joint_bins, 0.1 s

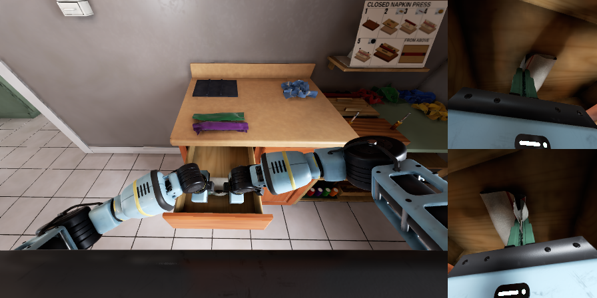R joints 95 18 -115 98 54 -57 5, 444 -30 763, 24 14 -96, -97 -1 -25, 4. L joints 58 26 -66 105 36 -83 -27, 442 69 779, 25 -15 -96, 96 -4 26, 3. Torso joints 461. Base. Head 0 49. Camera 158 0 1375, 66 0 -75, 0 -100 0

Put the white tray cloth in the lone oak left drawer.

128 128 128 129 127 127 129 14 128 128 128 129 128 128 128 0 128 128 128 128 128 128
